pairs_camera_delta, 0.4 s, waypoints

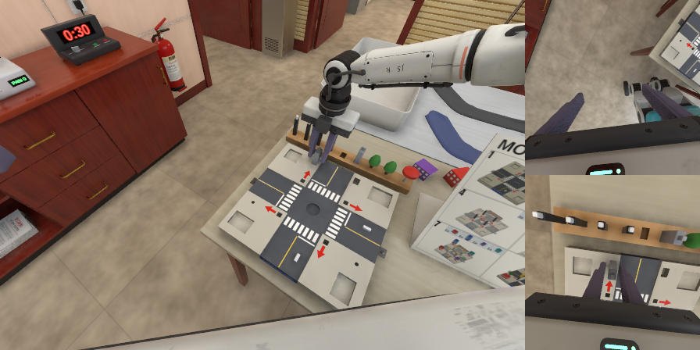R 166 -60 652, 0 60 80, 83 44 -34, 30. L -366 -11 236, 0 60 80, 99 -10 8, 128. Base. Camera 1345, 0 -60 -80

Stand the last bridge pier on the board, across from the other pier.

R: position x=+6 y=-25 z=-34 | L: position x=+0 y=+0 z=+0 | base forward=+0 left=+0 turn_left=+0.0
